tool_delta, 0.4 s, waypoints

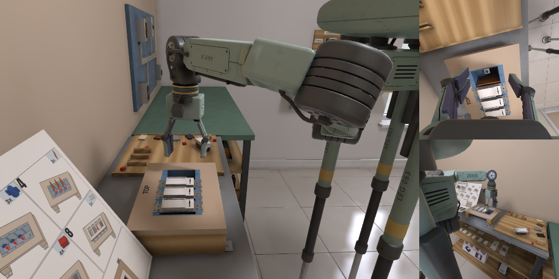R -55 281 631, 0 100 0, 99 0 -17, 79. Base. Camera 405, 1 37 93, 100 -2 0

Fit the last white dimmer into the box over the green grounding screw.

R647496496500500556500 B500500500
